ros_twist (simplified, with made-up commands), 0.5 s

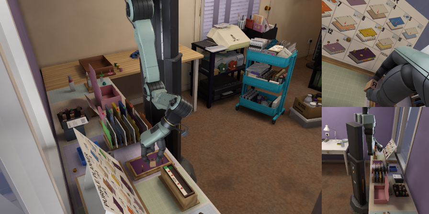R 518 251 174, 6 -1 -100, 58 -81 4, 8, tips 21 37 148, 21 75 150, 8 54 76, -14 52 68. Base. Camera 1169 617 888, -77 -37 -52, -42 91 -4

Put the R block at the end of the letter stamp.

twist: {linear: {x: 0.044, y: 0.255, z: -0.008}, angular: {x: -0.08, y: 0.07, z: 0.42}}
gripper: {position: 0.000}
thumb: {thumb_x: 0.000, thumb_y: 0.000, thumb_z: 0.000}
index: {index_x: 0.000, index_y: 0.000, index_z: 0.000}
middle: {middle_x: 0.000, middle_y: 0.000, middle_z: 0.000}
ring: {ring_x: 0.000, ring_y: 0.000, ring_z: 0.000}
cmd_vel: {linear: {x: 0.000, y: 0.000}, angular: {z: 0.000}}
